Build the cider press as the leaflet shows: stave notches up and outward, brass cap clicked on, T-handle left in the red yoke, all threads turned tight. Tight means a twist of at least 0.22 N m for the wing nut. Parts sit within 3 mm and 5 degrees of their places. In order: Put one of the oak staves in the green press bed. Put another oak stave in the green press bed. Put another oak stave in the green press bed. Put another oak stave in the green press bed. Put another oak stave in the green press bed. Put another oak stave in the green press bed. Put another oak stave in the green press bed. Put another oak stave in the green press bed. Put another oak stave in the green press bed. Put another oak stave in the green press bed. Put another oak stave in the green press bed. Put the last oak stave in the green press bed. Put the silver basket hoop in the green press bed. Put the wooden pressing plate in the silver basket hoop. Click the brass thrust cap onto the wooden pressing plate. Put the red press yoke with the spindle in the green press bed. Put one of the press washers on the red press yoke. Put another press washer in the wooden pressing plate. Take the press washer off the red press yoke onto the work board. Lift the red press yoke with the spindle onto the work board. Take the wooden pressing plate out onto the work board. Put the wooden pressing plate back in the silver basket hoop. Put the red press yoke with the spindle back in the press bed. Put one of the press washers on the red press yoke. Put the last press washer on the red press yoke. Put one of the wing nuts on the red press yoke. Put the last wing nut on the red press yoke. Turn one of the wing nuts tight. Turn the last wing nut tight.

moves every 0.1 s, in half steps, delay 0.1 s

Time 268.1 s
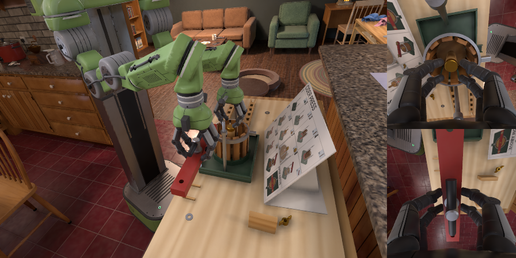C536 R490596359500600499594500465029t518478645i518523646m482523646r482478646e435552411 L521618424500600500414500550029t519523646i518477646m482477646r482523646e479570487

hold
R501496503 L501500503
R502494505 L502500505
hold
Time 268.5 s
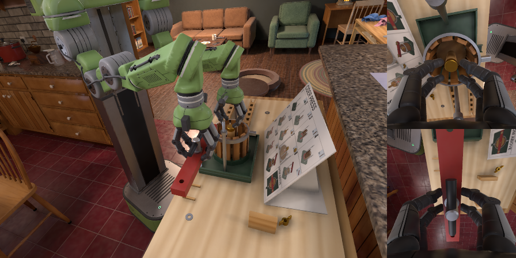C536 R490596359500600499594500465029t518478645i518523646m482523646r482478646e435552411 L522618423500600500414500550029t519523646i518477646m482477646r482523646e479570487

R499492508
hold
hold
L498518504
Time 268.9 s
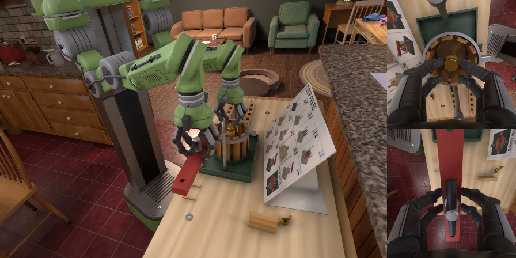C536 R491596359500600499594500465029t518478645i518523646m482523646r482478646e435552411 L522618424500600500414500550029t519523646i518477646m482477646r482523646e479570487

L498536504498502499500
L498550505
L498548505
L498538504
